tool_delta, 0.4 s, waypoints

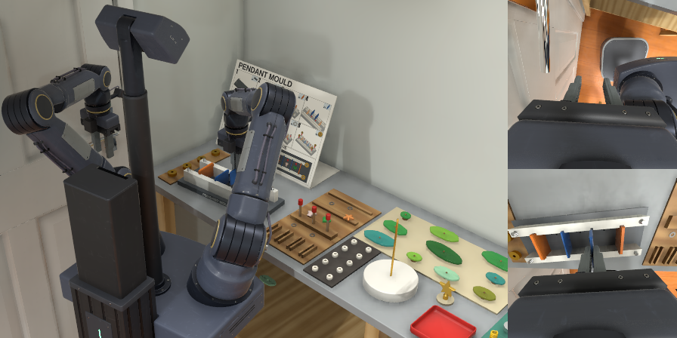R -51 1137 1872, 0 100 0, 78 0 -62, 4. L -423 1022 1785, 0 100 0, 78 0 -62, 41. Camera 1236, 0 52 85, 100 0 0

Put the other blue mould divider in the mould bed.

R500502503500500500496 L500500500
